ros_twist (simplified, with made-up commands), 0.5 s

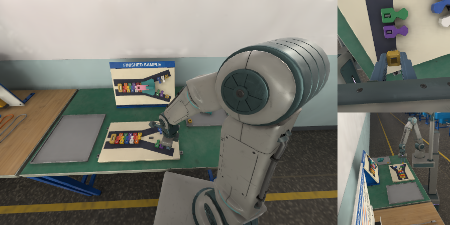R 298 226 62, -1 0 -100, 100 -6 -1, 23. Base. Head 12 49. Camera 0 167 669, 65 14 -75, 21 -98 0

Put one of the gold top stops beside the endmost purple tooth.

twist: {linear: {x: -0.002, y: 0.002, z: -0.018}, angular: {x: -0.01, y: -0.01, z: 0.00}}
gripper: {position: 0.000}
cmd_vel: {linear: {x: 0.000, y: 0.000}, angular: {z: 0.000}}
head: {pan: 0.00, tilt: 0.00}
